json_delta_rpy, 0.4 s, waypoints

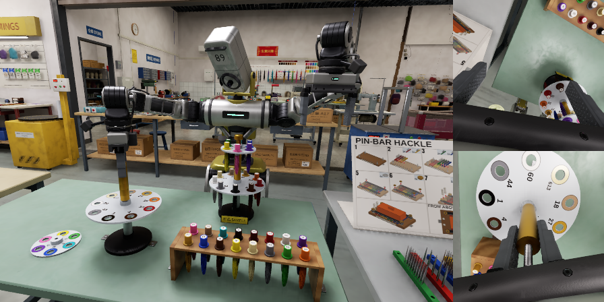R 566 -268 233, 0 0 -100, -89 -46 0, 25. L 490 290 395, 0 0 -100, 23 -97 0, 110. Base. Camera 1170 133 477, -95 -15 -26, -16 99 2

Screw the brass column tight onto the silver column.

{"right": {"position": {"x": 0.0, "y": 0.0, "z": 0.1}, "rotation": {"roll": 0.3, "pitch": -0.1, "yaw": -55.1}, "grip": 0.18}, "base": {"forward": -0.1, "left": 0.0, "turn_left": 0.0}}
